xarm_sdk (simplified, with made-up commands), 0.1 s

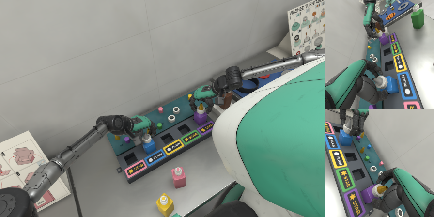R 477 -183 121, -1 -1 -100, 84 55 -1, 42, tips 15 18 124, 24 75 125, 6 75 126, -10 40 64, -22 39 58. L 481 87 121, -1 0 -100, -32 95 1, 42, tips 15 -18 124, 24 -75 125, 6 -76 126, -10 -40 63, -22 -40 57. Base. Camera 45 194 776, 61 -27 -74, -50 -86 -10
right.set_servo_cartesian([477.1, -183.2, 120.9, -179.5, 0.2, 123.1])
right.set_gripper_position(370)
right.move_thumb(14.9, 18.3, 124.3)
right.move_index(24.2, 74.8, 125.2)
right.move_middle(5.9, 75.4, 125.7)
right.move_ring(-10.1, 40.2, 64.4)
right.move_little(-21.7, 39.1, 57.9)
left.set_servo_cartesian([480.9, 87.0, 121.1, 179.7, -0.3, -161.2])
left.set_gripper_position(372)
left.move_thumb(15.1, -18.3, 124.4)
left.move_index(23.9, -75.2, 125.3)
left.move_middle(5.9, -75.5, 125.8)
left.move_ring(-9.8, -40.2, 63.1)
left.move_little(-21.8, -39.7, 57.4)
base.move(0.0, 0.0, 0.0)

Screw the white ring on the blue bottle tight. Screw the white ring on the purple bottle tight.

right.set_servo_cartesian([478.6, -184.1, 121.8, -179.8, -0.2, 137.6])
right.set_gripper_position(372)
right.move_thumb(14.8, 17.8, 124.3)
right.move_index(24.2, 74.9, 125.2)
right.move_middle(5.8, 75.4, 125.6)
right.move_ring(-10.1, 40.2, 66.4)
right.move_little(-21.4, 39.5, 59.3)
left.set_servo_cartesian([480.1, 86.9, 120.8, 179.7, -0.3, -146.7])
left.set_gripper_position(373)
left.move_thumb(15.3, -18.4, 124.4)
left.move_index(24.0, -75.8, 125.3)
left.move_middle(5.9, -75.6, 125.8)
left.move_ring(-9.8, -40.3, 64.5)
left.move_little(-21.8, -39.7, 59.4)
base.move(-0.1, 0.0, 0.0)
